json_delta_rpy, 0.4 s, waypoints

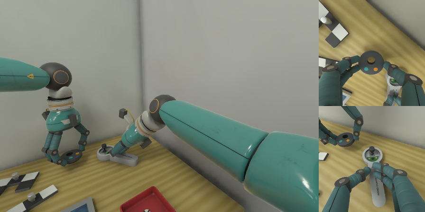R 574 176 824, 27 66 -70, 93 -37 1, 3, tips 0 -11 145, 12 9 146, -12 10 146. L 540 310 827, 0 0 -100, 96 -30 0, 51, tips 0 34 145, 12 -35 147, -12 -34 147. Base. Camera 200 8 1091, 95 8 -29, 8 -100 0

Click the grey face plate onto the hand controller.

{"right": {"position": {"x": -1.2, "y": -2.2, "z": -12.4}, "rotation": {"roll": -0.5, "pitch": 0.9, "yaw": -0.1}, "grip": 0.07, "thumb": {"thumb_x": 0.0, "thumb_y": 0.1, "thumb_z": 0.0}, "index": {"index_x": 0.0, "index_y": -0.7, "index_z": 0.2}, "middle": {"middle_x": 0.0, "middle_y": 10.4, "middle_z": 4.7}}, "left": {"position": {"x": 24.5, "y": -34.3, "z": 21.1}, "rotation": {"roll": 0.0, "pitch": 0.1, "yaw": 0.0}, "grip": 0.29, "thumb": {"thumb_x": 0.0, "thumb_y": -6.8, "thumb_z": -0.8}, "index": {"index_x": 0.0, "index_y": 4.8, "index_z": -0.9}, "middle": {"middle_x": 0.0, "middle_y": 4.8, "middle_z": -0.9}}}
